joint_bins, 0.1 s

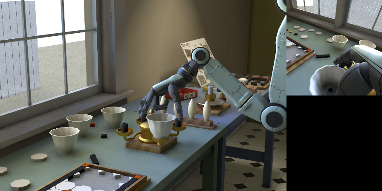R joints 32 -1 130 30 -94 9, 507 -87 945, 14 45 -88, 95 -32 -1, 115, tips 20 -13 147, 31 126 149, 8 126 150, -13 48 81. Torso joints 644. Base. Camera 712 1388 1377, -9 -97 -23, -100 10 0

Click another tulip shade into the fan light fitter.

132 132 131 131 121 129 255 128 128 128 128 128 128 128 128 128 128 128 128 128 128 128 128
